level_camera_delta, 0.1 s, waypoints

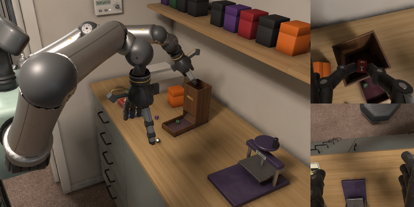R -44 510 742, 0 100 0, -44 0 90, 126, tips 0 -75 145, 23 74 147, 0 74 147, -23 74 147. L 179 607 1262, 51 84 15, 17 7 -98, 12, tips 0 15 145, 23 -90 139, 0 -15 146, -23 -83 143. Camera 1724, 0 50 86, 100 0 0

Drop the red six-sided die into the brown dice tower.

R501501500i500500500m500500500 L500500500500500500488t500499500i500500500m500502500r500500500
